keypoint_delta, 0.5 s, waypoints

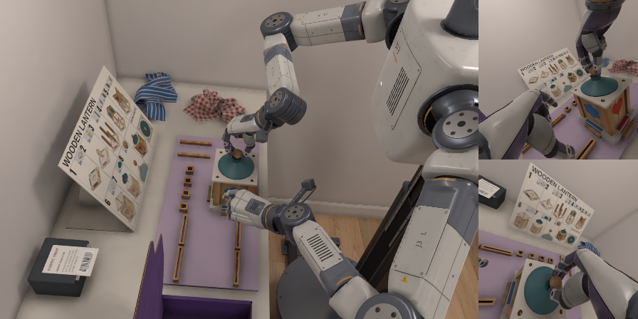R 61 790 783, 0 100 0, -90 0 43, 19, tips 15 29 124, 24 63 125, 7 64 125, -10 43 56, -22 42 51. L 73 837 626, -16 89 42, 86 34 -38, 56, tips 15 2 124, 15 -95 125, 7 -43 74, -10 -40 66, -22 -39 59. Base. Camera 997, 6 72 69, 100 -8 0

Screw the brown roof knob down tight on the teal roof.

R499500501518500530485500471t500494500i500508500m500507500r500499503l500499503 L500500500496498502504501499t500500500i500500500m500500500r500500500l500500499 B500500500
